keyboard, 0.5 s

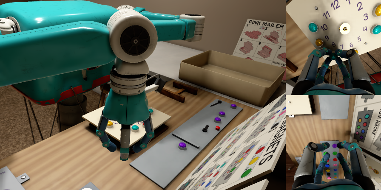R -18 285 336, -2 100 0, 4 0 -100, 31, tips 0 -22 123, 22 0 123, 0 22 123, -22 0 123. L -23 347 661, 1 100 0, -40 0 -92, 17, tips 0 15 123, 15 0 123, 0 -16 123, -17 0 123. Base. Camera 419, 3 46 89, 100 -6 0

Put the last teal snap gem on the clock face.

L> a24 f11 w2 x14
